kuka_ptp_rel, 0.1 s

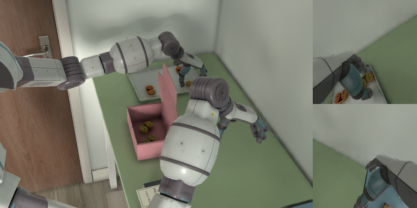R joints 70 14 -41 96 23 -101 43, 788 1 266, 0 0 -100, 100 -1 0, 119, tips 21 -14 152, 30 130 154, 6 130 155. L joints 51 42 -13 65 41 -62 0, 822 610 35, 0 2 -100, -99 -14 0, 68, tips 21 -13 153, 30 -102 155, 6 -102 155. Torso joints 534. Base. Camera 361 -823 1154, 15 75 -64, 98 -19 1

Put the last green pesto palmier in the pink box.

L: PTP_REL {A1 -0.05, A2 -0.06, A3 -0.02, A4 -0.07, A5 -0.04, A6 0.12, A7 -0.01}
L: GRIP(68.7)
